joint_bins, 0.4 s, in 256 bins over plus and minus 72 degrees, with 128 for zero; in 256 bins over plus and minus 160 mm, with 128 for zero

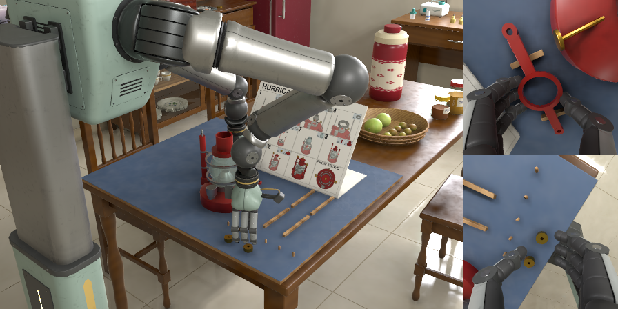R joints 70 48 -123 119 -51 -34 -57, 302 -232 75, 0 0 -100, -87 -49 0, 44, tips 0 -31 145, 23 30 147, 0 30 147, -23 29 146. L joints 65 -10 -122 20 -56 14 103, 604 57 30, 0 0 -100, -88 48 0, 60, tips 0 38 145, 23 -37 147, 0 -39 146, -23 -28 146. Torso joints 888. Base. Camera -575 -951 863, 68 59 -44, 65 -76 -3

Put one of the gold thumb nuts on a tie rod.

121 125 127 118 138 127 120 89 128 128 128 128 128 128 128 128 128 128 128 128 143 153 152 182 114 101 142 91 128 128 128 128 128 128 128 128 128 128 128 128 130 128 128 128
